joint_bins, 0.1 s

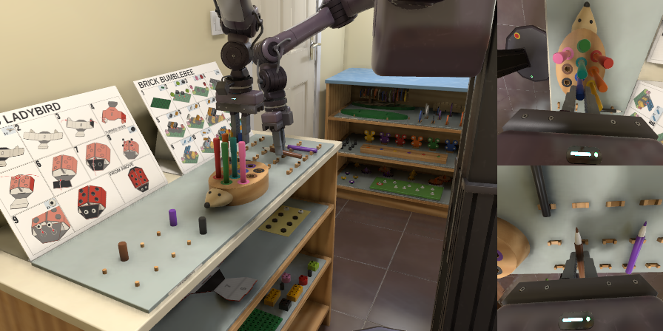R joints 69 52 -97 102 -72 -11 -33, 390 -226 53, -12 5 -99, -15 -99 -3, 13. L joints 97 3 -114 87 -67 8 73, 445 -40 144, 0 0 -100, 98 -20 0, 15. Torso joints 809. Base. Camera 108 920 468, 30 -88 -36, -95 -30 -3

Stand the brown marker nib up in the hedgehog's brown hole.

128 137 128 142 137 116 122 0 128 128 128 128 128 128 128 60 128 128 128 128
